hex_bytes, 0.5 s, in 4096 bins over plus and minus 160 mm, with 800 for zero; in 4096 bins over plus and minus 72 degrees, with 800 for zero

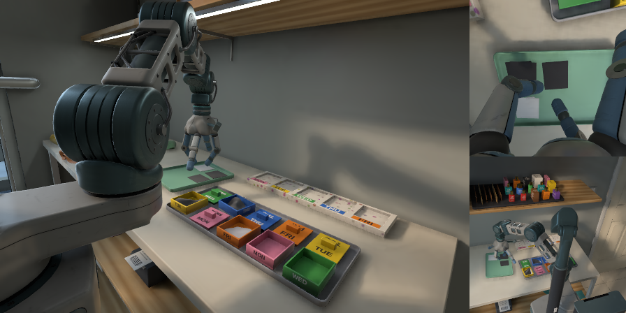R -105 260 815, 0 100 -1, -99 0 13, 27, tips 0 -23 158, 124 0 138, 0 23 158, -124 0 138. Base. Camera 1102, 1 28 96, 100 -5 0

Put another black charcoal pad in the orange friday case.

8D77FF92C80D7FB7FDA908007447FF8008008008008B5800800800800800800800
